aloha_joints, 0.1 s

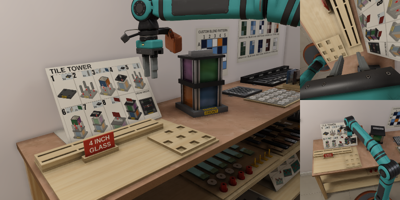R joints -31 2 85 0 92 117, 589 321 225, 0 -1 -100, 100 7 0, 40. Base. Camera -189 709 371, 87 -42 -27, -45 -89 -5
[-0.548, 0.041, 1.486, -0.007, 1.614, 2.046, 0.36, 0.000, 0.000, 0.000]

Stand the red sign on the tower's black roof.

[-0.661, 0.066, 1.522, 0.001, 1.553, 2.106, 0.36, 0.000, 0.000, 0.000]
